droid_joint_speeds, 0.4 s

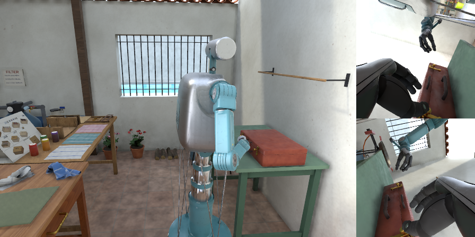R joints -4 29 -50 115 -132 11 113, 295 34 128, 60 45 -66, 0 83 56, 28, tips 15 25 124, 21 68 125, 4 68 126. L joints 62 80 -128 88 -149 -65 165, 296 354 127, 60 -46 -66, 1 82 -57, 28, tips 15 -26 124, 21 -69 126, 4 -69 125. Torso joints 400. Base. Camera -255 -1202 682, 8 96 -27, 100 -8 0

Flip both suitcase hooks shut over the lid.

[-0.18, 0.08, 0.18, 0.29, -0.08, 0.16, 0.07, 0.23, 0.000, -0.052, 0.000, 0.000, 0.053, 0.000, 0.000, 0.054, -0.001, 0.11, 0.26, 0.02, 0.20, -0.21, 0.05, 0.14, 0.24, 0.000, 0.054, 0.000, 0.000, -0.053, 0.000, 0.000, -0.052, 0.001, 0.000, 0.000, 0.000, 0.000]
